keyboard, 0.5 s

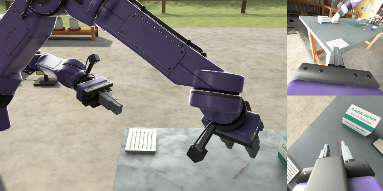R 201 347 538, 43 78 46, 74 0 -68, 40. L -75 360 749, 71 25 -66, -69 0 -73, 0. Camera 411, 0 40 92, 100 1 0

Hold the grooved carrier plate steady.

R> d1 s1
